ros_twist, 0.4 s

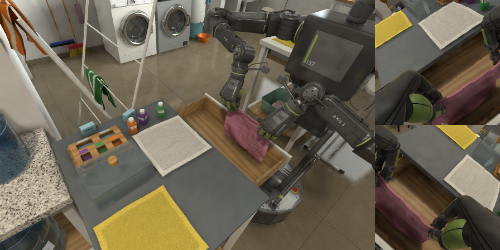R 367 -159 939, -30 10 -95, 94 18 -28, 0, tips 18 40 125, 21 52 126, 8 51 127, -12 47 121, -27 49 109. L 370 -2 933, -29 -21 -94, -95 16 26, 0, tips 17 -40 126, 21 -53 126, 6 -50 127, -13 -47 121, -27 -49 110. Base. Camera 982 231 1495, -48 -53 -70, -78 62 6

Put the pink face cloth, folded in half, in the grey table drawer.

right_twist: {linear: {x: 0.060, y: 0.002, z: -0.036}, angular: {x: -0.01, y: -0.23, z: 0.00}}
right_gripper: {position: 0.000}
right_thumb: {thumb_x: 0.000, thumb_y: 0.000, thumb_z: 0.000}
right_index: {index_x: 0.000, index_y: 0.000, index_z: 0.000}
right_middle: {middle_x: 0.000, middle_y: 0.000, middle_z: 0.000}
right_ring: {ring_x: 0.000, ring_y: 0.000, ring_z: 0.000}
right_little: {little_x: 0.000, little_y: 0.000, little_z: 0.000}
left_twist: {linear: {x: 0.064, y: 0.001, z: -0.036}, angular: {x: 0.01, y: -0.25, z: 0.02}}
left_gripper: {position: 0.000}
left_thumb: {thumb_x: 0.000, thumb_y: 0.000, thumb_z: 0.000}
left_index: {index_x: 0.000, index_y: 0.000, index_z: 0.000}
left_middle: {middle_x: 0.000, middle_y: 0.000, middle_z: 0.000}
left_ring: {ring_x: 0.000, ring_y: 0.000, ring_z: 0.000}
left_little: {little_x: 0.000, little_y: 0.000, little_z: 0.000}
cmd_vel: {linear: {x: 0.000, y: 0.000}, angular: {z: 0.000}}
